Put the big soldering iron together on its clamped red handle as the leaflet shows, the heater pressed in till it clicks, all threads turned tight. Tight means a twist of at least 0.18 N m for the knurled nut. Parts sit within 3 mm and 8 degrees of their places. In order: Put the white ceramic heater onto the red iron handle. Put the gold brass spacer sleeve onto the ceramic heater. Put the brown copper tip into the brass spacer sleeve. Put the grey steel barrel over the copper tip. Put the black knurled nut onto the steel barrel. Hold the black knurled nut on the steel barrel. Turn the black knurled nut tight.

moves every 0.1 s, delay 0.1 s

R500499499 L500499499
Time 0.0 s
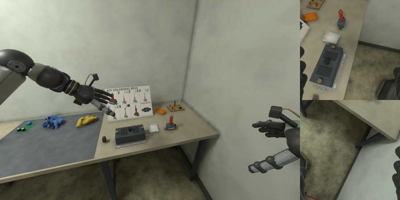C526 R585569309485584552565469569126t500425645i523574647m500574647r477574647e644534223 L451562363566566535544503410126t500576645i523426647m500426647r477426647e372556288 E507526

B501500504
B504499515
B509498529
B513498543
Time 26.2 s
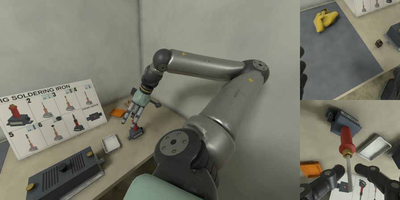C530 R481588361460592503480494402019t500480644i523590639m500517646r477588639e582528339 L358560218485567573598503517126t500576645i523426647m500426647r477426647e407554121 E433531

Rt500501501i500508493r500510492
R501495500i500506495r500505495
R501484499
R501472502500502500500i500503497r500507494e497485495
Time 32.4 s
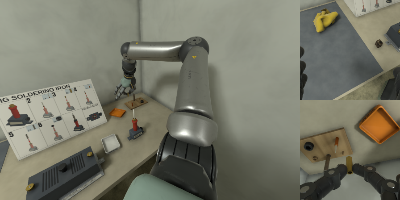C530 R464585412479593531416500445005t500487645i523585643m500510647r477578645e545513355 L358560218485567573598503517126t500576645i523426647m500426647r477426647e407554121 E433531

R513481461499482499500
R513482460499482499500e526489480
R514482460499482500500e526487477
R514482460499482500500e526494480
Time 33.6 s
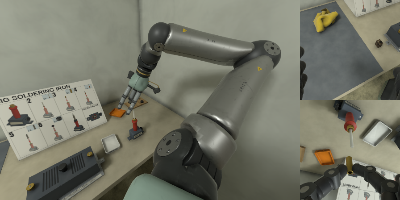C530 R480570361464593510471499404005t500487645i523584643m500510647r477578645e578516334 L358560218485567573598503517126t500576645i523426647m500426647r477426647e407554121 E433531

hold
hold
R501499499
hold
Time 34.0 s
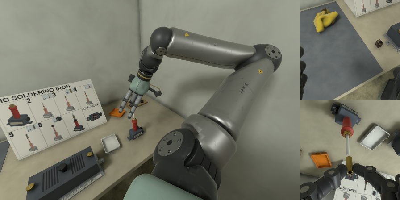C530 R481572360464593509472498404005t500487645i523584643m500510647r477578645e579517334 L358560218485567573598503517126t500576645i523426647m500426647r477426647e407554121 E433531

R502500500
R502502500500500502500
R502503500
R502503500500500503500
R501503500
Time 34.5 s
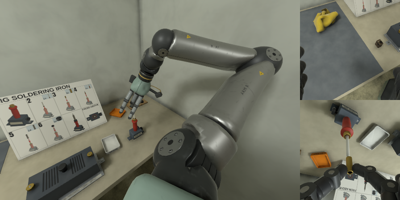C530 R481573360462592509472498404005t500487645i523584643m500510647r477578645e581520334 L358560218485567573598503517126t500576645i523426647m500426647r477426647e407554121 E433531

R501504500
R501505500
R501504500
R501503499
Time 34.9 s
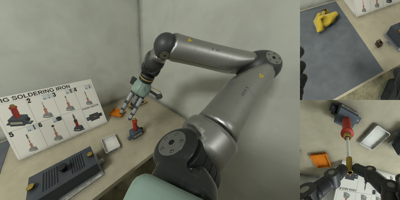C530 R481575361460591509472497404005t500487645i523584643m500510647r477578645e582521334 L358560218485567573598503517126t500576645i523426647m500426647r477426647e407554121 E433531

hold
hold
hold
R502508500499500499500
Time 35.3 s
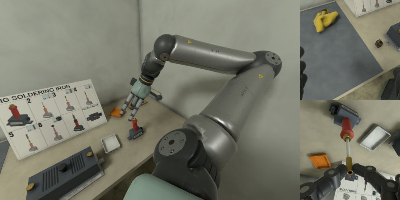C530 R481575360460591509472497404005t500487645i523584643m500510647r477578645e582521334 L358560218485567573598503517126t500576645i523426647m500426647r477426647e407554121 E433531

R502518501
R501523501499500499500
R500524500m500493498
R499521501t500505498m500492497
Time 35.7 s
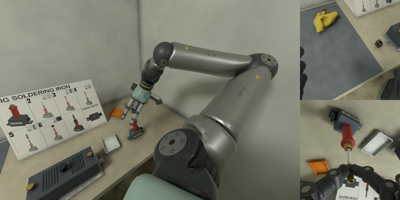C530 R482584360462592507472496404000t500491643i523584643m500506645r477578645e582524336 L358560218485566573598503517126t500576645i523426647m500426647r477426647e407554122 E433531

R499514501
R499506501m500491496
hold
hold
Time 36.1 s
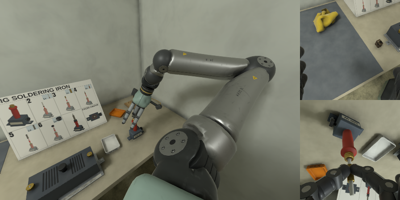C530 R482588361462592507472496404000t500491643i523584643m500506645r477578645e582525337 L357560219485567573598503517126t500576645i523426647m500426647r477426647e407554122 E433531

hold
R499502500
R500504500
R500506500
R500506500
R499505500
